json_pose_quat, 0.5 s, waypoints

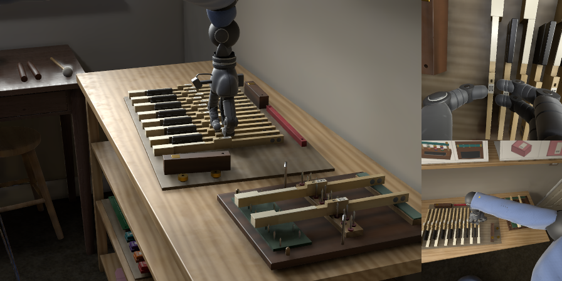R 767 -278 53, 0 0 -100, 9 100 0, 14, tips 0 -19 159, 15 18 160, -15 18 161. Base. Camera 173 -1884 714, 30 88 -37, 94 -33 -1
{"arm": {"position": [0.767, -0.278, 0.053], "rotation": [0.000, 0.046, 0.999, -0.001], "gripper": 0.014, "thumb": [0.000, -0.019, 0.159], "index": [0.015, 0.018, 0.160], "middle": [-0.015, 0.018, 0.161]}, "base": [0.000, 0.000, 0.000]}

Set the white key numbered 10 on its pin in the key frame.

{"arm": {"position": [0.767, -0.279, 0.038], "index": [0.015, 0.017, 0.160], "middle": [-0.015, 0.017, 0.161]}}
